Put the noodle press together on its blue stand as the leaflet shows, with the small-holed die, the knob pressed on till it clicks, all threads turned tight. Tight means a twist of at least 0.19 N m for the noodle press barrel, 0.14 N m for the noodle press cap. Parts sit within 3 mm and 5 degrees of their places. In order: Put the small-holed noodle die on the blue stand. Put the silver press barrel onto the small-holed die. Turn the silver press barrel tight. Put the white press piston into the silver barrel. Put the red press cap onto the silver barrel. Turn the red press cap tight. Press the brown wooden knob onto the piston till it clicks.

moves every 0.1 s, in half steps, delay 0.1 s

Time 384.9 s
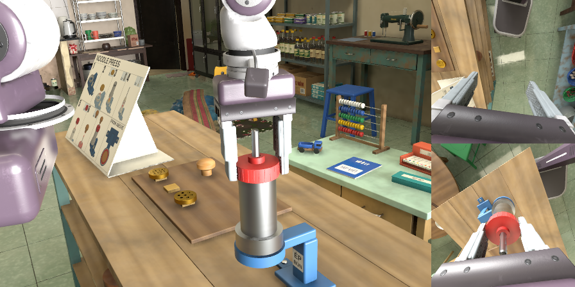C519 R509560388501600500401501485058e470445390 L380527454500600500402499478094e354436400

hold
R496498501500508500500
R496498501500546500500
R496498501500588502500
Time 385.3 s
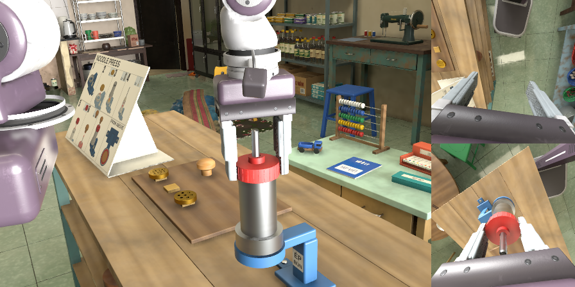C519 R509560388501600500400501500058e470445390 L380527454500600500402499478094e354436400

R496498499500606502500
R496498499500608500500
R496498501500610502500
R496498501500610502500
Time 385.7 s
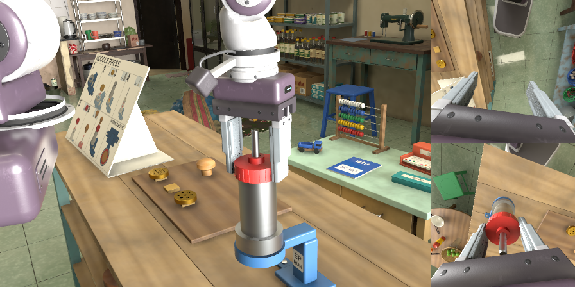C519 R509560388501600500432501574058e470445390 L380527454500600500402499478094e354436400

R498498498500608500500
R498498498500608500500
R498498498500608500500
R498498498500608500500
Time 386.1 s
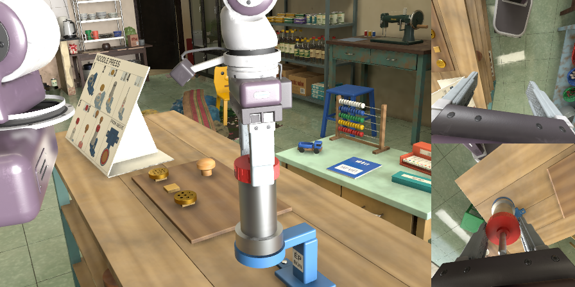C519 R509560388500600499509501600058e470445391 L380527455500600500402499478094e354436400

R498498498500610500500
R498498498500610500500
R496498499500608500500
R496496499500608500500
